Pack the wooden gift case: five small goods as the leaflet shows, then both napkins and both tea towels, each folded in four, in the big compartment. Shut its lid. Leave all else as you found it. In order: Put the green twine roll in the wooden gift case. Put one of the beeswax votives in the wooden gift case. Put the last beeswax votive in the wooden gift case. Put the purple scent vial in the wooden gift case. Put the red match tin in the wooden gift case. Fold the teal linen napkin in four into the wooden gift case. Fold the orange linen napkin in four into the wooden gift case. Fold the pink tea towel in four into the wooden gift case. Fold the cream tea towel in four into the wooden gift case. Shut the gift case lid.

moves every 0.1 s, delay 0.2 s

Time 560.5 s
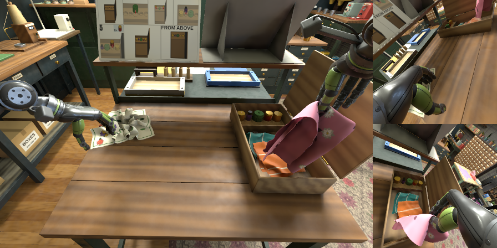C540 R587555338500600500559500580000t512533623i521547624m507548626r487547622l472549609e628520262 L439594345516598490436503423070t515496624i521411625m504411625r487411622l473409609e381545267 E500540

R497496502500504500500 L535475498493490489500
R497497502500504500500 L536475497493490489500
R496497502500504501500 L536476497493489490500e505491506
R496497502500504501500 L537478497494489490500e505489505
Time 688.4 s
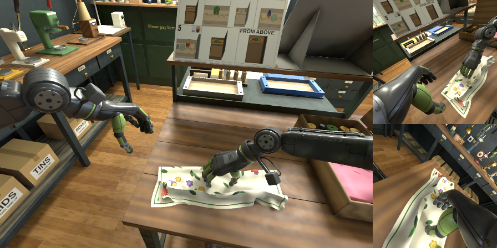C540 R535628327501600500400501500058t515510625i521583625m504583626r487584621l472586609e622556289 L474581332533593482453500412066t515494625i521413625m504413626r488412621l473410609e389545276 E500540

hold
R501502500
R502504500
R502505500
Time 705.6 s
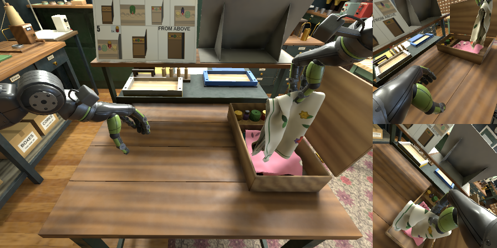C540 R574554344500600500483500599000t515531623i521546624m508546625r487547622l472549609e628522263 L471582332533593482453500412066t515494625i521413625m504413625r488412621l473410609e384546274 E500540

R525505500
R518504499
R510502499
R504501499
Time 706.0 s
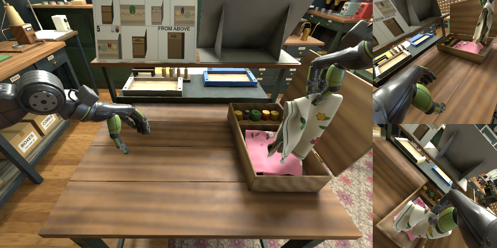C540 R585555345500600500483500599000t515531623i521546624m508546625r487547622l472549609e632528259 L471582332533593482453500412066t515494625i521413625m504413626r488412621l473410609e384546274 E500540

hold
hold
hold
hold
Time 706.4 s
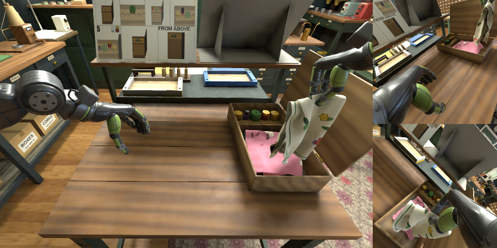C540 R587556345500600500483500599000t515531623i521546624m508546625r487547622l472549609e633529258 L471582332533593482453500412066t515494625i521413625m504413626r488412621l473410609e384546274 E500540

hold
hold
hold
hold
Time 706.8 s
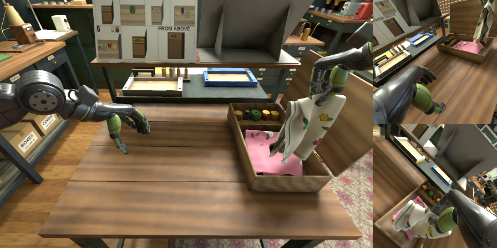C540 R587556345501600500483500599000t515531623i521546624m508546625r487547622l472549609e633529258 L471582332533593482453500412066t515494625i521413625m504413625r488412621l473410609e384546274 E500540

hold
hold
hold
R501505499
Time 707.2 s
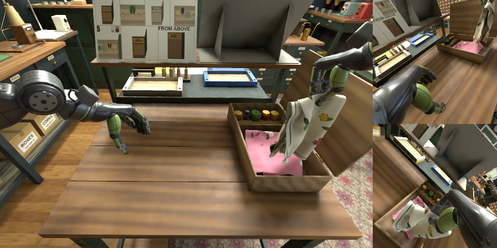C540 R587556345501600500483500599000t515531623i521546624m508546625r487547622l472549609e633529258 L471582332533593482453500412066t515494625i521413625m504413625r488412621l473410609e384546274 E500540

R501511499
R502517499
R502521499501500501500
R502524499e501503500
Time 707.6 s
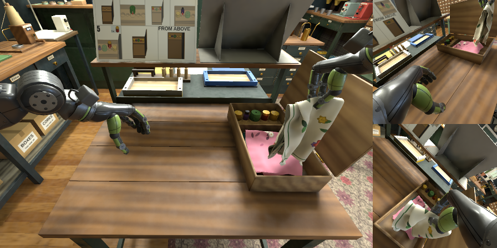C540 R587559345501600500483500599000t515531623i521546624m508546625r487547622l472549609e633530258 L471582332533593482453500412066t515494625i521413625m504413626r488412621l473410609e384546274 E500540

R502524500e499500502
R502522503
R501522505
R501521508
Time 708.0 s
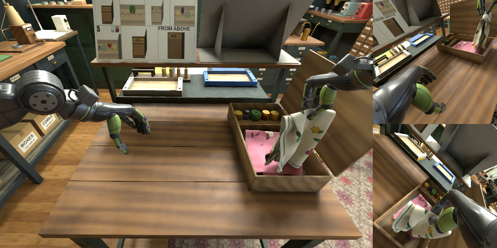C540 R587568345500600500484500599000t515531623i521546624m508546625r487547622l472549609e634533257 L471582332533593482453500412066t515494625i521413625m504413625r488412621l473410609e384546274 E500540

R502520511
R501518513
R501518514
R501517514
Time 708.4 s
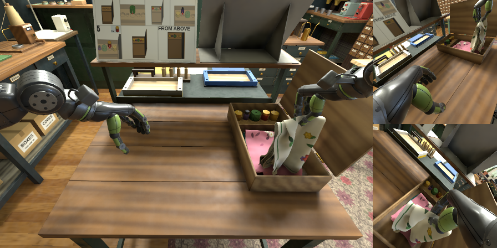C540 R587577349500600500483500599000t515531623i521546624m508546625r487547622l472549609e634534259 L471582332533593482453500412066t515494625i521413625m504413626r488412621l473410609e384546274 E500540

R502517514
R501516515499500500500
R501516516e489493519
R501516516499500500500e488492519
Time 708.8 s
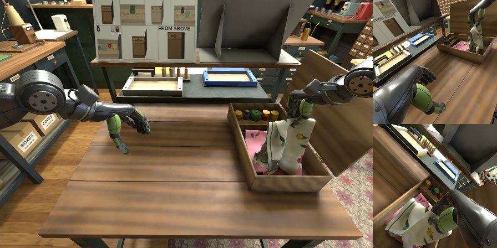C540 R587584356500600500483500599000t515531623i521546624m508546625r487547622l472549609e632535264 L471582332533593482453500412066t515494625i521413625m504413626r488412621l473410609e384546274 E500540

R502515516499500500500
R501516516498500500500
R501515516
R501516516498500500500
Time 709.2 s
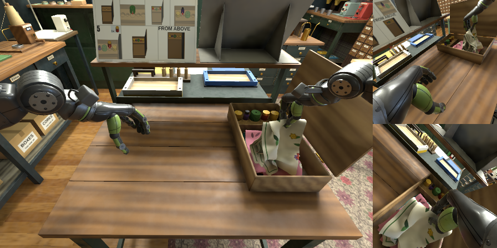C540 R587591363500600497483503599000t515531623i521546624m508546625r487547622l472549609e628534271 L471582332533593482453500412066t515494625i521413625m504413625r488412621l473410609e384546274 E500540

R501516516497500499500
R500517516497500499500
R501517515496500499500
R501517515495500499500
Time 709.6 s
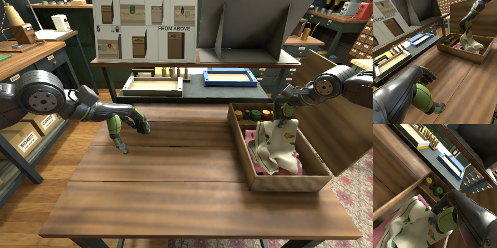C540 R587597370501600493483507598000t515531623i521546624m508546625r487547622l472549609e624535279 L471582332533593482453500412066t515494625i521413625m504413626r488412621l473410609e384546274 E500540

R501517516494500499500
R501518515493500499500
R500518515493500499500
R500519515491500498500
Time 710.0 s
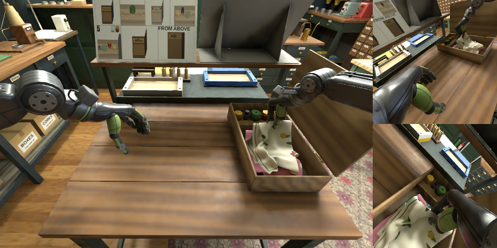C540 R587604377502599484483516597000t515531623i521546624m508546625r487547622l472549609e617539288 L471582331533593482453500412066t515494625i521413625m504413626r488412621l473410609e384546274 E500540

R500518514490500498500
R500516511491500498500
R500511507494500499500
R501506503497500499500
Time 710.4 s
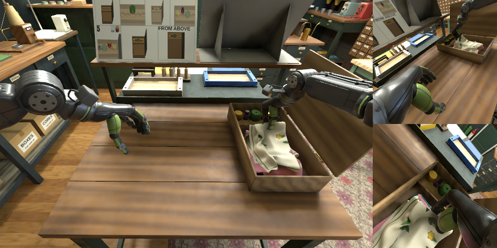C540 R587612382504595471484530594000t515531623i521546624m508546625r487547622l472549609e605545299 L471582331533593482453500412066t515494625i521413625m504413625r488412621l473410609e384546274 E500540

hold
hold
hold
hold
R501495496503500501500 L504499500500499499500t500496500i500505500m500505500r500505500l500504500
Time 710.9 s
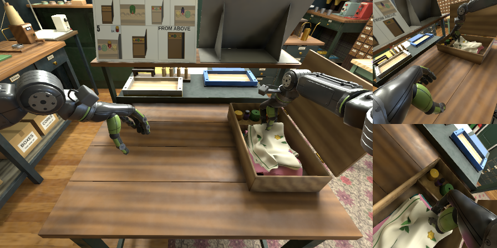C540 R587614383506594467484534593000t515531623i521546624m508546625r487547622l472549609e599548303 L471582331533593482453500412066t515494625i521413625m504413626r488412621l473410609e384546274 E500540

R502487491505500501500e518481487 L507496501499497498500
R503478486509500501500e527473479 L511493501498496496500t500496500i500505500m500505500r500505500l500504500
R502474482511500502500e530472474 L513491502498495495500t500496500i500504500m500504500r500504500l500504500
R501471480511501503500 L514490503498494494500t500496500
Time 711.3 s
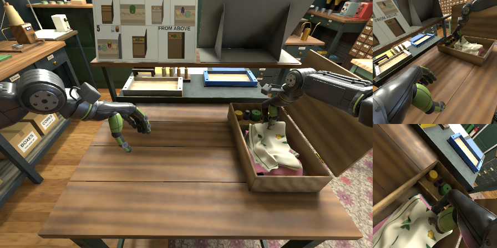C540 R587610381505596472484529594000t515531623i521546624m508546625r487547622l472549609e604545300 L472581332536592482455500411058t515490625i521417625m504417626r488417621l473414609e384546274 E500540

R501471480510501502500 L515490503498494494500t500498500
R500472481507501502500 L515490503497494493500t500490499i500506499m500503499
R500472482505501501500 L516489503497494493500t500497500i500502500m500501500
R500472482504500501500 L516488503498494493500t500501500i500499500m500499500
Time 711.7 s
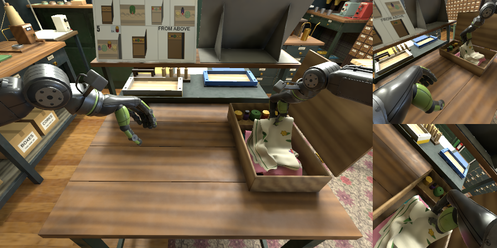C540 R587598374503599487484513598000t515531623i521546624m508546625r487547622l472549609e617536287 L478576334545588483463501407051t515487625i521420625m504421626r488420621l473418609e386545277 E500540

R501471481504500501500e508485483 L516488503499493493500
R501472481503501501500 L517488502498493493500m500499500
R500472481504501501500 L517488501498494493500
R499472481504501501500 L518488502498494492500
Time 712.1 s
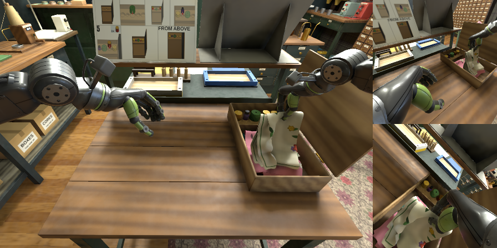C540 R587585367501600494485506599000t515531623i521546624m508546625r487547622l472549609e624531277 L485571336556582485473501404049t515485624i521421625m504420625r488420621l473418609e388544280 E500540

R498472482504501501500 L519488502498494492500
R497473485502501500500 L522487502499493492500
R496475487501502500500 L526485503499491491500e506493506
R495477488e495484497 L528485503499491490500
